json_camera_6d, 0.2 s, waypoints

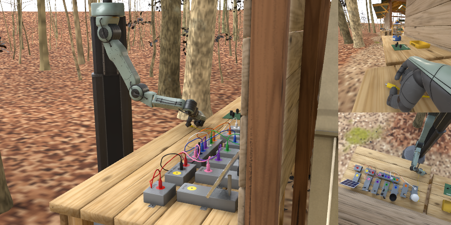R 150 83 2343, -27 69 68, 81 -22 54, 13, tips 22 34 129, 23 79 130, 7 52 89, -13 48 80. Base. Camera 625, -2 -97 -23
{"arm": {"position": [0.150, 0.083, 2.343], "rotation": [-0.522, -0.693, 0.498, 0.810, -0.219, 0.545], "gripper": 0.013, "thumb": [0.022, 0.034, 0.129], "index": [0.023, 0.079, 0.130], "middle": [0.007, 0.052, 0.089], "ring": [-0.013, 0.048, 0.080]}, "base": [0.000, 0.000, 0.000]}

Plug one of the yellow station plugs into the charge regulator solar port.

{"arm": {"position": [0.149, 0.091, 2.348], "rotation": [-0.522, -0.694, 0.496, 0.809, -0.219, 0.545], "gripper": 0.012, "thumb": [0.022, 0.035, 0.129], "index": [0.023, 0.079, 0.131], "middle": [0.007, 0.052, 0.090], "ring": [-0.013, 0.048, 0.080]}, "base": [0.000, 0.000, 0.000]}
